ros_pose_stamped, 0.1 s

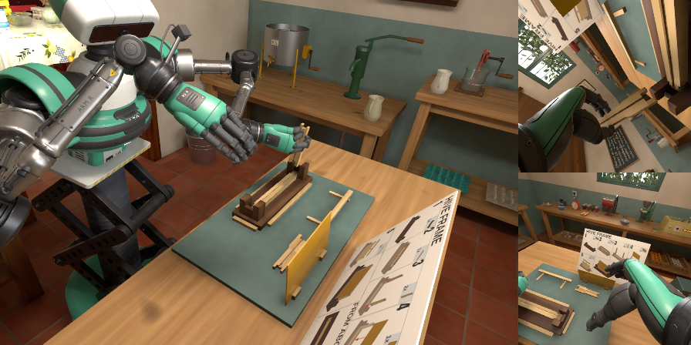R 489 -150 332, 20 46 -87, 96 -25 9, 96, tips 15 -12 123, 21 106 124, 4 106 125, -13 107 122, -28 104 102. L 568 206 194, 39 92 -8, -91 40 13, 22, tips 15 -27 125, 24 -64 126, 7 -64 125, -11 -43 56, -22 -42 51. Base. Camera 729 -674 629, -26 80 -54, 93 35 7
right_pose: {position: {x: 0.4885, y: -0.1505, z: 0.3325}, orientation: {x: -0.758, y: -0.599, z: -0.227, w: 0.123}}
right_gripper: {position: 0.0960}
right_thumb: {thumb_x: 0.0150, thumb_y: -0.0121, thumb_z: 0.1231}
right_index: {index_x: 0.0211, index_y: 0.1057, index_z: 0.1242}
right_middle: {middle_x: 0.0040, middle_y: 0.1063, middle_z: 0.1253}
right_ring: {ring_x: -0.0125, ring_y: 0.1067, ring_z: 0.1216}
right_little: {little_x: -0.0282, little_y: 0.1044, little_z: 0.1022}
left_pose: {position: {x: 0.5679, y: 0.2060, z: 0.1944}, orientation: {x: -0.366, y: 0.639, z: 0.408, w: 0.540}}
left_gripper: {position: 0.0220}
left_thumb: {thumb_x: 0.0153, thumb_y: -0.0265, thumb_z: 0.1247}
left_index: {index_x: 0.0236, index_y: -0.0635, index_z: 0.1259}
left_middle: {middle_x: 0.0065, middle_y: -0.0636, middle_z: 0.1253}
left_ring: {ring_x: -0.0105, ring_y: -0.0429, ring_z: 0.0559}
left_little: {little_x: -0.0222, little_y: -0.0421, little_z: 0.0511}
base: {forward: 0.0000, left: 0.0000, turn_left: 0.000}

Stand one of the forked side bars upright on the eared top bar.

right_pose: {position: {x: 0.4885, y: -0.1505, z: 0.3323}, orientation: {x: -0.757, y: -0.599, z: -0.227, w: 0.123}}
right_thumb: {thumb_x: 0.0149, thumb_y: -0.0120, thumb_z: 0.1231}
left_pose: {position: {x: 0.5613, y: 0.2120, z: 0.1791}, orientation: {x: -0.408, y: 0.584, z: 0.424, w: 0.560}}
left_gripper: {position: 0.0074}
left_thumb: {thumb_x: 0.0170, thumb_y: -0.0426, thumb_z: 0.1200}
left_index: {index_x: 0.0230, index_y: -0.0546, index_z: 0.1228}
left_middle: {middle_x: 0.0060, middle_y: -0.0557, middle_z: 0.1223}
left_ring: {ring_x: -0.0107, ring_y: -0.0432, ring_z: 0.0556}
left_little: {little_x: -0.0215, little_y: -0.0412, little_z: 0.0508}
base: {forward: 0.0000, left: -0.0001, turn_left: 0.000}
